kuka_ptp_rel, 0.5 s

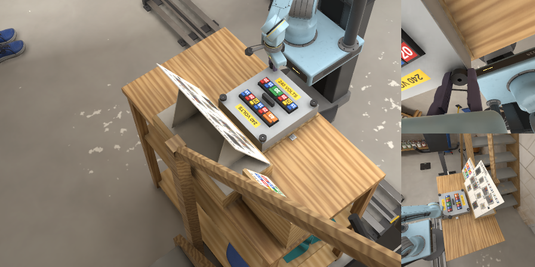R joints -37 8 -11 133 -9 46 -153, 351 150 84, 0 1 -100, -25 -97 -1, 25. Torso joints 452. Base. Camera 1253 1090 1613, -27 -47 -84, -81 59 -6

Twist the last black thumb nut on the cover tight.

PTP_REL {A1 -2.66, A2 -0.28, A3 -1.98, A4 0.45, A5 0.03, A6 -0.14, A7 23.60}
GRIP(0.0)
